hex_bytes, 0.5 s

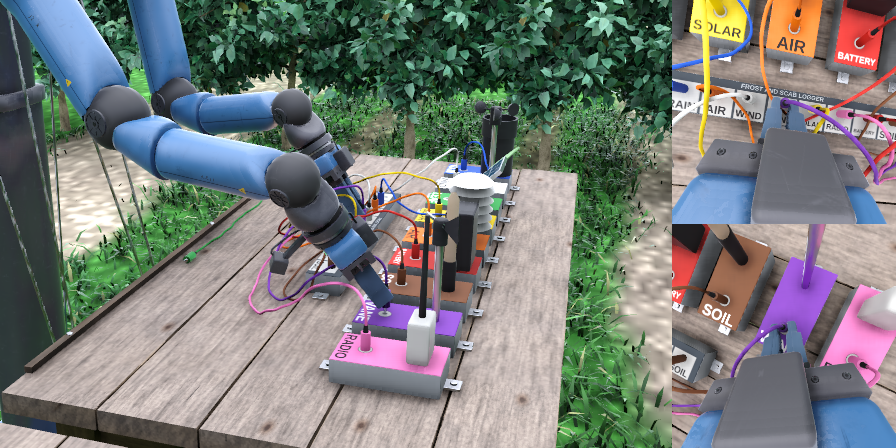R 69 512 1123, 55 82 18, 30 0 -95, 12. L 46 511 1496, 55 82 -16, -28 0 -96, 12. Base. Camera 582, 0 34 94, 100 -1 0

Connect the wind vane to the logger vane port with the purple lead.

7777F88AB80D7DA80AFFF7847FC8AF7FD7D57FDFFE800800800
